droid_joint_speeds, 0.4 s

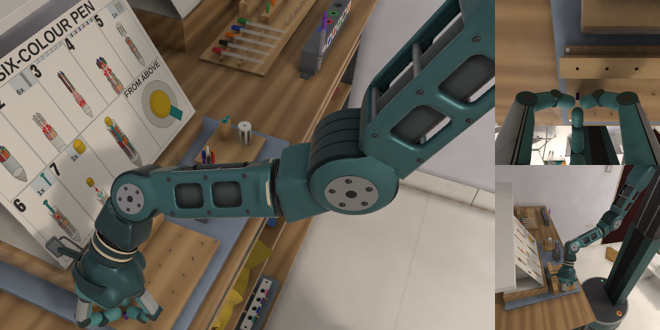R joints -17 19 56 37 -51 116, 482 178 43, 0 0 -100, -44 -90 0, 10, tips 0 -13 136, 11 6 136, -12 7 136. Torso joints 834. Base. Camera 146 419 760, 32 -61 -73, -89 -46 0

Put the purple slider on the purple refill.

[0.00, 0.06, -0.20, 0.08, 0.12, -0.12, 0.92, 0.000, 0.000, 0.000, 0.000, 0.000, 0.000, 0.000, 0.000, 0.000, 0.000, 0.000, 0.000, 0.000]
